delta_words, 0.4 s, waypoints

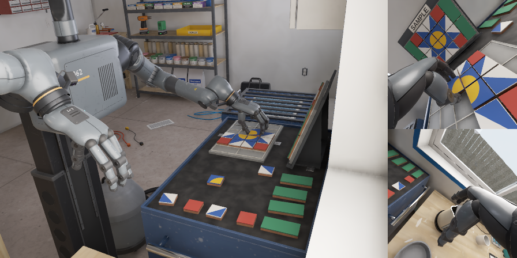R -204 326 545, 0 100 0, 90 0 -45, 96, tips 17 -13 122, 29 106 123, 6 107 125, -18 107 121. L 196 563 1164, 26 97 -3, -86 24 44, 43, tips 16 -17 123, 26 -76 125, 6 -76 125, -13 -42 57. Base. Camera 597, -3 42 91, 100 7 0

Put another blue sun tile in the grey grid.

R right 0 tipaway 0t500500500 L left 1 down 1 tipaway 1 open 14t501508500i501494500m500494499r500501505 B500500500
